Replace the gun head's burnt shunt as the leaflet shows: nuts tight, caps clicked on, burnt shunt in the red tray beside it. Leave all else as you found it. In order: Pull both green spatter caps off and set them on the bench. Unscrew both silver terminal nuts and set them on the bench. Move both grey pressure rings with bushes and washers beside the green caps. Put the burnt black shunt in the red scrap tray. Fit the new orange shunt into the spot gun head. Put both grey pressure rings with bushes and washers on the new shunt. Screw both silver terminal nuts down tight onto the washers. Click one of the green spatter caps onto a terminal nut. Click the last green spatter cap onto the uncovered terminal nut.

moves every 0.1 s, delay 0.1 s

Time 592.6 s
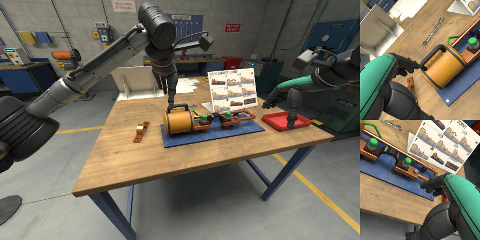C534 R579548333500600500498500600096t515488623i521606624m504606625r487607622l472604602e621506234 L493541348500600500501500400096t515512623i521394624m504394625r487393622l472396602e423534293 E499526

R499478501e498473499 L500478501e506484495
R499478500e497472499 L500478500e506484495
R500478499e497473499 L500478500e506485496
R500480500e498475499 L500481500e506486496
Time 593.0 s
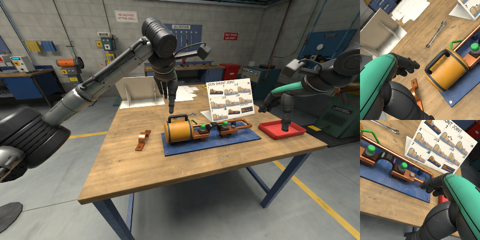C532 R579550337500600500498500600096t515488623i521606624m504606625r487607622l472604602e620505237 L493543352500600500501500400096t515512623i521394624m504394625r487393622l472396602e426538295 E499526

R500480501e498476500 L500481501e506486496
R500480501e498476500 L500480501e507487496
R500483501e499477501 L501482501e508489497
R500488500500500500500e499480501 L500488501e507494496
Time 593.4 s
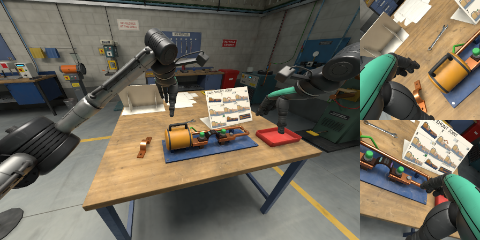C530 R579552340500600500498500600096t515488623i521606624m504606625r487607622l472604602e619505240 L493544356500600500501500400096t515512623i521394624m504394625r487393622l472396602e429542297 E499526

R500496500e500489501 Le506502498
Re500498501 L500501500
hold
R500498501500500500500
